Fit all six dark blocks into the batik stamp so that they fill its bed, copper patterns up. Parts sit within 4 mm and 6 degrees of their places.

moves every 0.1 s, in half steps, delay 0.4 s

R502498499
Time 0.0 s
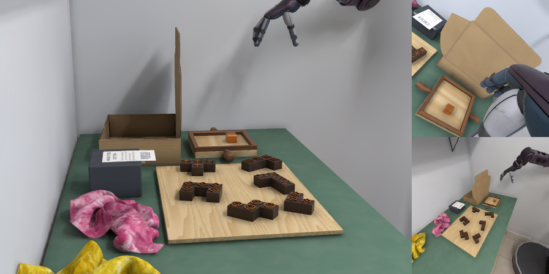C516 R548539609500600500400500498081t513490603i518589604m503590605r489590602l476588586e616507659

hold
R502500496i501500500r500491501l500498501
R502500496m501500500r500464495l502480506
Ri502500500m502500500r502446473l505455497
Rr502457456l506449473
Rr502480463l503468461
Rl502489471
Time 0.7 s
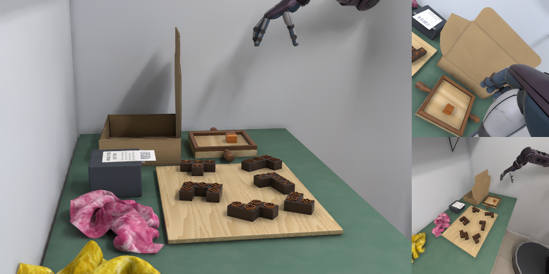C516 R548539609500600500400500498081t513490603i518589604m503590605r489584603l476586587e616507659

Rl501499488
Rt500501500i500499500m500499500r500500496l501500495
R502498486500502500500t500512501i500485501m500488500l500501496e488488501
R500496470500504500500r500501497e470470500
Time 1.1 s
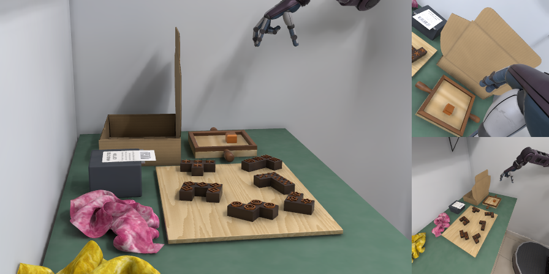C516 R548539608500600500400500498081t513490603i520589604m505590605r491533561l482532559e616507659

R499494446500510500500t500514501i500487500m500488500e438436497
R504492425500518500500t500513500i500489500m500488500e413400480
R510490427500528500500t500512500i500495500m500488500e404370465
R520488453500536500500t500506500i500495500m500495500e413354458
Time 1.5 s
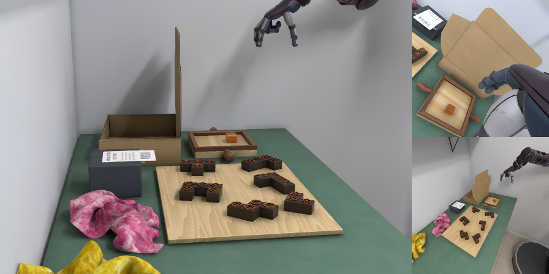C516 R548539607500600500400500499073t513496604i520580606m505583605r491533556l482533551e616506659

R533488498502544499500t500504500i500497500m500495500e432354463
R544488545502550499500t500504500i500497500m500498500e456364485
R548490567500546497500t500501500m500497500e476390498
R538494561500536497500t500505499i500496499m500497499e490426507
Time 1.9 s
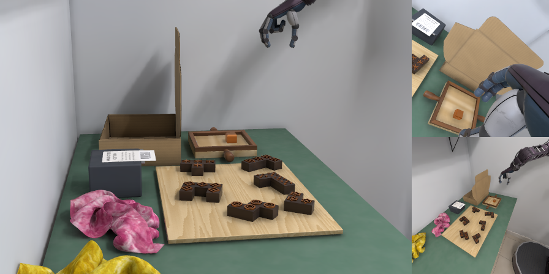C516 R549537594500600500401500513045t513511605i520568605m505568605r492534555l482533550e601489655

R527496540500522497500t500499500i500499500m500499500e496458505
Ri500501500
hold
R503500498t500499500i500501500
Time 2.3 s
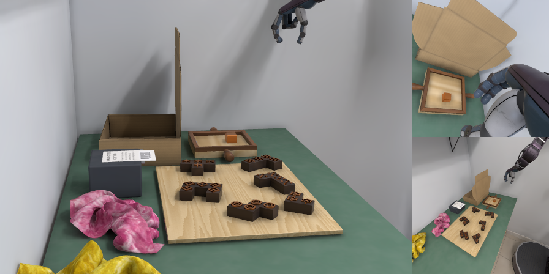C516 R556535602499600500410499543039t513514605i520565605m505565605r492534555l482533550e591463651

R503500498
hold
hold
R504498495
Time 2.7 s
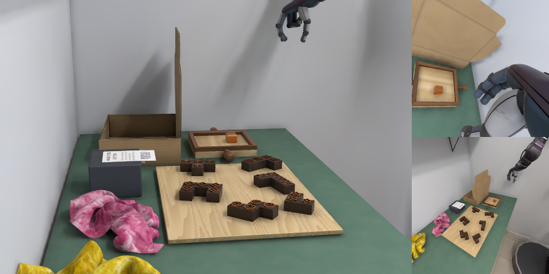C516 R558535606500600500413500549039t513514605i520565605m505565605r492534555l482533550e590457652

R505498494
hold
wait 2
B502501501
B510506505
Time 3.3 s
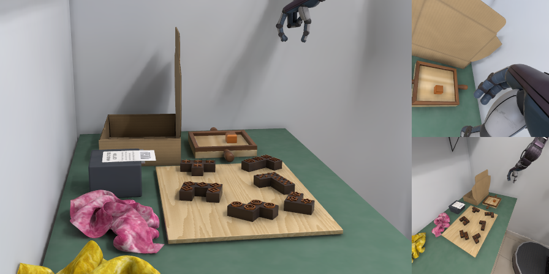C516 R559535605500600500413500549039t513514604i520565605m505565605r492534555l482533550e590457652

B523513511
B535519517
B544524522
B549528524
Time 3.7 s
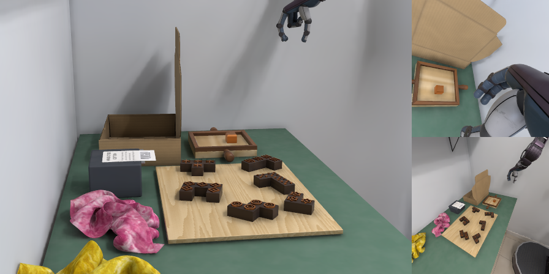C516 R558535605500600500412500548039t513514604i520565605m505565605r492534555l482533550e590458651

B548528524
B543525522
B536520518
B524513512
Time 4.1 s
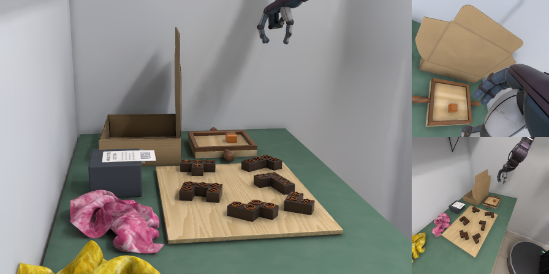C516 R542535588500600500410500543039t513514604i520565605m505565605r492534555l482533550e574458638

B510505505
hold
hold
hold
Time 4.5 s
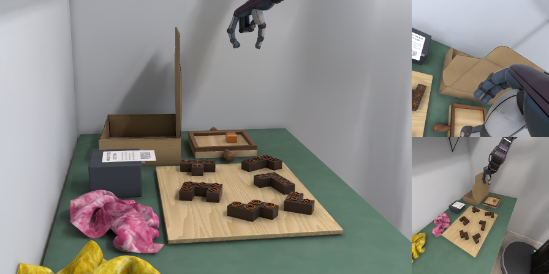C516 R525535568501600500407500538039t513514604i520565605m505565605r492534555l482533550e552457620

hold
hold
hold
hold
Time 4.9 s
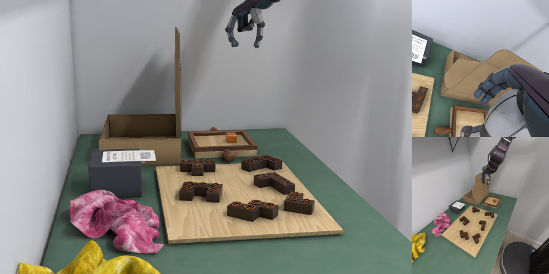C516 R525535568500600500407500537039t513514604i520565605m505565605r492534555l482533550e550457618

hold
R504500499
R500508497e500508500
R500518497e500518500
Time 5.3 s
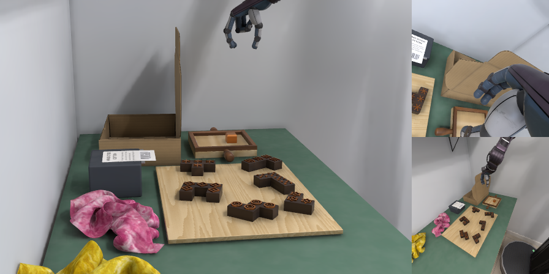C516 R524535567500600500407500537039t513514604i520565605m505565605r492534555l482533550e550458617

R503528498e500530500
R503538498e500538500
R503548498e500548500
R502556499e500556497
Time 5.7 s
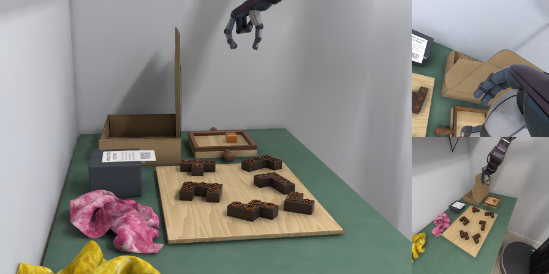C516 R524536567500600500407500537039t513514604i520565605m505565605r492534555l482533550e550458617

R502554499e500554500
R502550499e500550500
R503546498e500546500
R503542498e500544500
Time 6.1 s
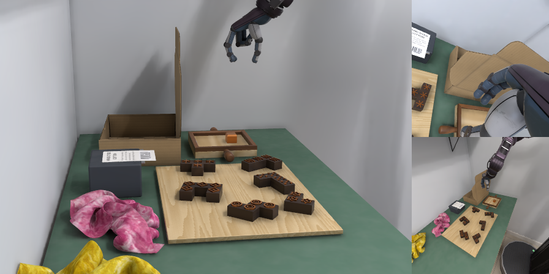C516 R524545567500600500407500537039t513514604i520565605m505565605r492534555l482533550e550466617

R503542498e500544500
R502544499e500546500
R502544499e500544500
R502540499e500542500
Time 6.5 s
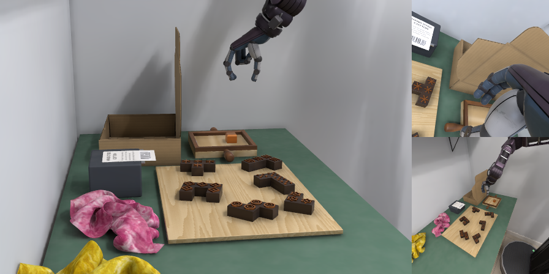C516 R524555567500600500407500537039t513514604i520565605m505565605r492534555l482533550e550476617

R503540498e500540500
R503540498e500540500
R502538499e500540500
R502538499e500540500
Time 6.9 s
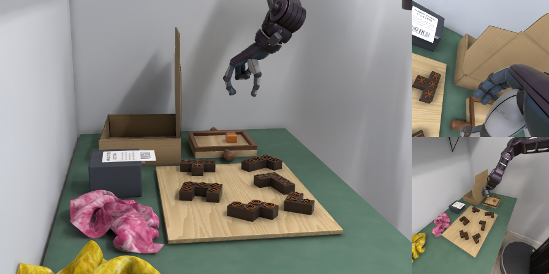C516 R524564567500600500407500537039t513514604i520565605m505565605r492534555l482533550e550485617

R502540499e500542500
R503542498e500542500
R502542499e500542500
R502540499e500540500
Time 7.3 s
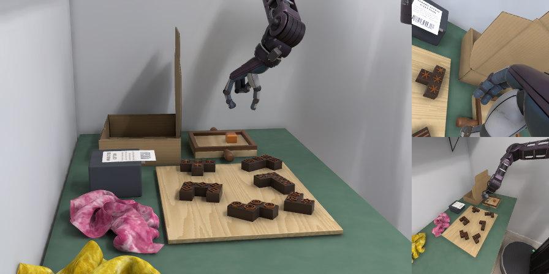C516 R524572567500600500407500537039t513514604i520565605m505565605r492534555l482533550e550493617

R502538499e500540500
R503536498e500540500
R503536498e500538500
R502536499e500538500
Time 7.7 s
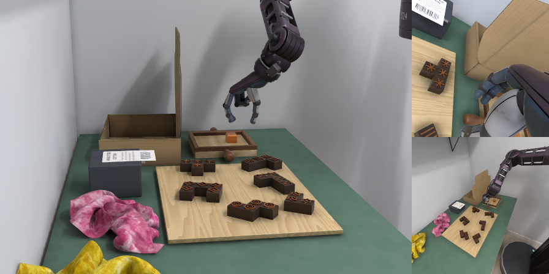C516 R524581567500600500407500537039t513514604i520565605m505565605r492534555l482533550e550501617

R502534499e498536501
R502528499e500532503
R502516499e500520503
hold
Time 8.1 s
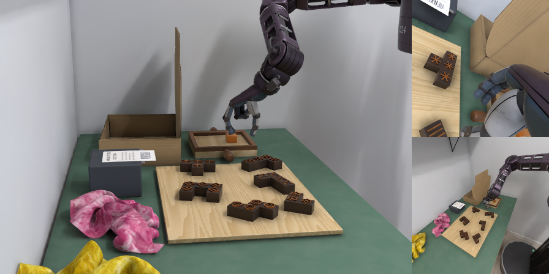C516 R524588567500600500407500537039t513514604i520565605m505565605r492534555l482533550e550509617

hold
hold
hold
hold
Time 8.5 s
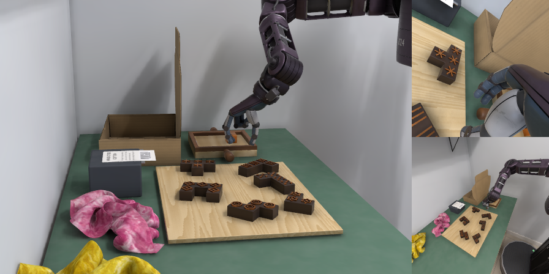C516 R524593567500600500407500538039t513514604i520565605m505565605r492534555l482533550e550515617

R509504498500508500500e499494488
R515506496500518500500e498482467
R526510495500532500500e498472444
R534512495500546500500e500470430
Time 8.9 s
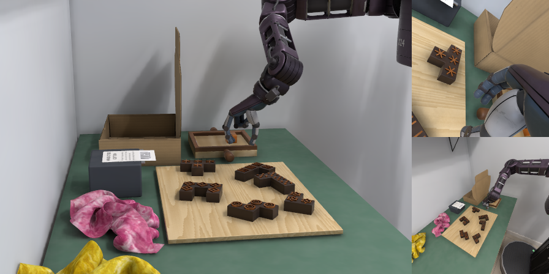C516 R524593567500600500407500537039t513514604i520565605m505565605r492534555l482533550e550515617

R539512496501556502500
R539510496501556502500
R532510496502544499500
R520510497502528499500e507492462
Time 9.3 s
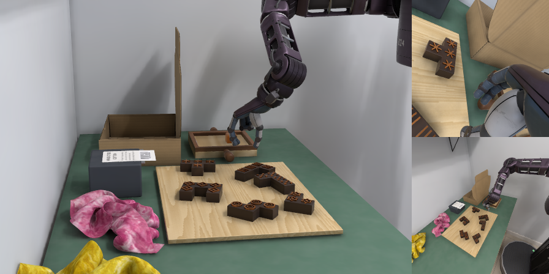C516 R527594567501600500412501548039t513514604i520565605m505565605r492534555l482533550e549512612

R512506499
R506500498500504500500
hold
R500500500
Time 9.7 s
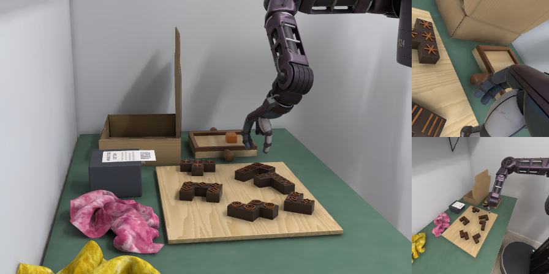C516 R534597566500600500436500577039t513514604i520565605m505565605r492534555l482533550e550509600

hold
R500498493500498500500
R496494481500492500500
R486492458500484500500
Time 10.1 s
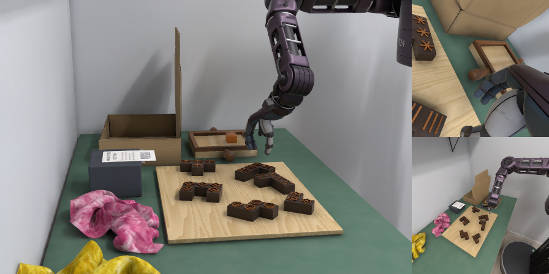C516 R535597566500600500439500579039t513514604i520565605m505565605r492534555l482533550e551509597

R476494431500474500500e508514464
R475500424500474500500
R481508442501480502500
R490508467500488503500e505522486
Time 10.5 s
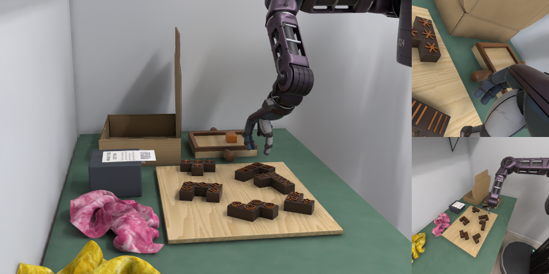C516 R534597564500600500437500577039t513514604i520565605m505565605r492534555l482533550e551509596

R496504485498494501500e500520500
Re499506506
hold
R503500500
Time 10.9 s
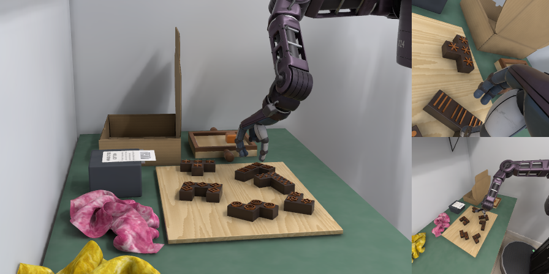C516 R529597552500600501426500567039t513514604i520565605m505565605r492534555l482533550e553512589

hold
hold
R501500502
hold
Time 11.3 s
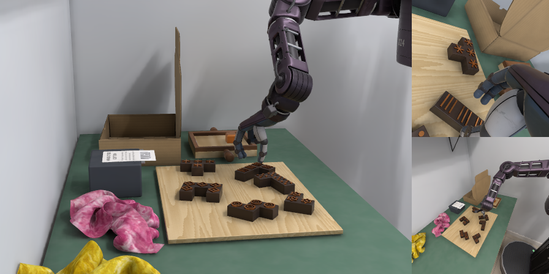C516 R529598550500600500425500566039t513514604i520565605m505565605r492534555l482533550e553514589

R501500502
hold
hold
hold
R503510500
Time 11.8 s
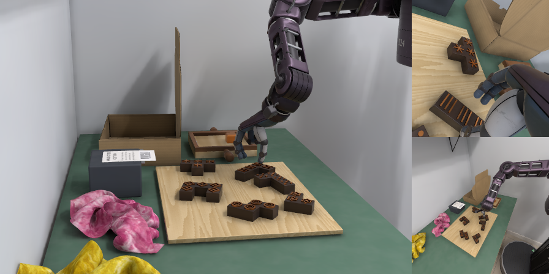C516 R529598551500600500425500566039t513514604i520565605m505565605r492534555l482533550e553514589

R503520500
R502526499e502530499
R500524497e502528503
R502518499
R503510500t500505500i500495500m500495500
R503506500
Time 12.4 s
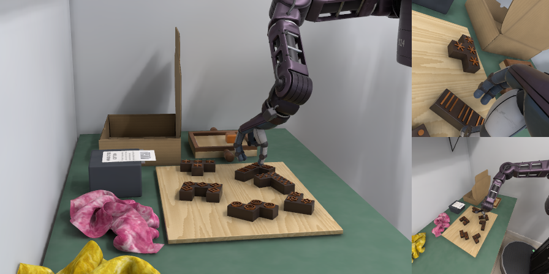C516 R529600551500600500425500566039t513514604i520565605m505565605r492534555l482533550e553516589

Rt500505500i500495500m500495500
Rt500504500i500495500m500495500
Rt500504500i500496500m500495500
Rt500504500i500495500m500495500
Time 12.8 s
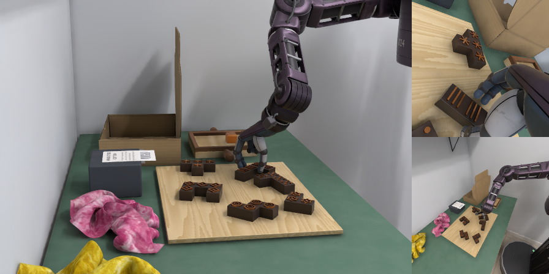C516 R529604551500600500425500566037t513514604i520564605m505564605r492534555l482533550e553520589

Rt500499500i500495500m500499500
Rt500505499i500498500m500497499
Rt501513497i499496499m500495498r500500498l500500498
Rt502520495i499494498m500492497
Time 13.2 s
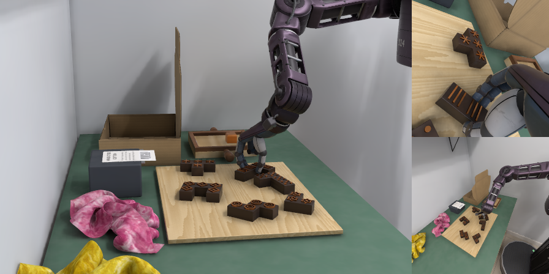C516 R529604551500600500425500566025t513519605i520557605m505557606r492534555l482533550e553520589

R502498499t502519494i499493497m500492496r500500497l501500498
R502490499t501519494i499491497m499490496l501501498
R502480499i499490497r500500498
R502464499t501518495r500500498l500500498e497464502
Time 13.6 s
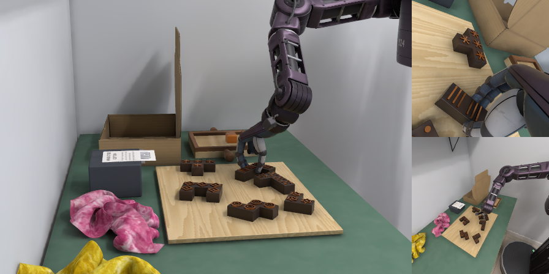C516 R529604551500600500425500566023t513520604i520556606m505556606r492534554l482533549e553520589

R501452502500498500500r500500498l500500498e496452501
R499454506500486500500e492460516
R497460510502472499500r500500498l500500498e490464533
R491452522500446500500e488446554
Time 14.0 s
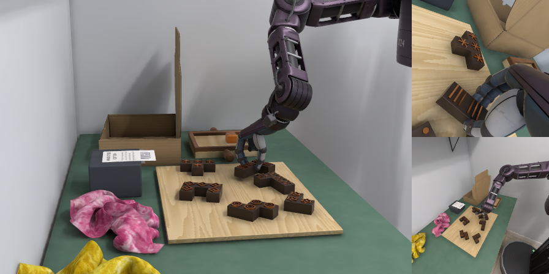C516 R529602551500600500425500566022t513522604i520556605m505556605r492534552l482534547e553519590

R487438532500424500500e488430584
R487428540500410500500i499491498r500501498l500501499e492432616
R486422541500406500500e501450637
R483426540500408500500e512468646
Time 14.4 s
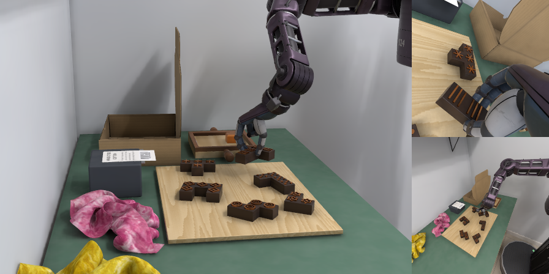C516 R528593552500600500416500555022t513521604i520556605m505556605r492534550l482534544e552511593

R481434542500410500500e524470635
R481442542500416500500e531478622
R484450542500418500500e534488605
R483460540499424498500e533496588
